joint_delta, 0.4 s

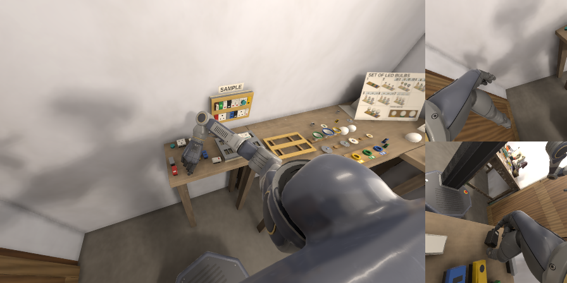R joints 41 56 -61 64 93 -105 -120, 479 -185 25, 14 28 -95, -71 70 10, 33, tips 15 14 124, 15 80 125, 6 44 71, -10 41 62, -22 39 56. L joints 83 93 -46 114 92 -97 32, 390 322 314, 0 0 -100, -100 0 0, 96, tips 15 12 123, 21 -106 124, 4 -106 125, -13 -107 122, -28 -104 102. Torso joints 523. Base. Head -35 45. Camera 100 -46 587, 58 -40 -70, -57 -82 0

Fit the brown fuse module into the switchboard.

R500505505506504494508501t500500500i500500500m500499503r500500503l501499503 B500500500
